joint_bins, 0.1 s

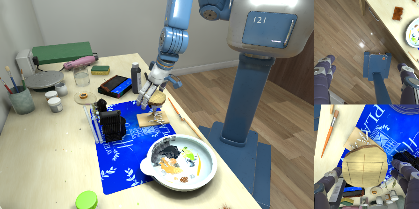R joints 141 6 114 -44 -36 44, 475 -326 115, -5 -33 -94, 99 -17 0, 104, tips 0 -61 145, 12 60 147, -12 60 147. L joints 160 0 87 0 -72 90, 547 225 362, 0 0 -100, 0 -100 0, 126, tips 0 75 145, 12 -74 147, -12 -74 147. Torso joints 669. Camera 1050 -40 521, -75 -35 -56, -42 91 1

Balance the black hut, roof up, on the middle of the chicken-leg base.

133 126 128 135 124 122 230 128 128 128 128 128 128 128 128 128 128 128 128 128 128 128 255 128 128 128 128 128 128 128 128 128 128
